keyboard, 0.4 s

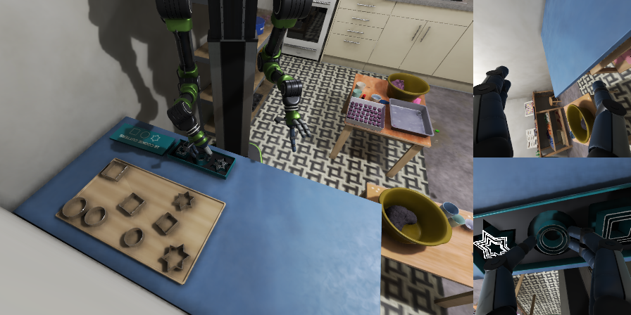R -153 779 653, 1 100 0, -87 0 49, 47, tips 0 -32 146, 12 32 147, -12 32 147. L 277 671 645, 17 32 -93, -6 95 31, 126, tips 0 75 145, 12 -74 147, -12 -74 147. Base. Camera 1612, 1 77 64, 100 -1 0

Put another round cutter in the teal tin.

R> a1 z2 thumb 0 -9 1 index 0 8 1 middle 0 7 1
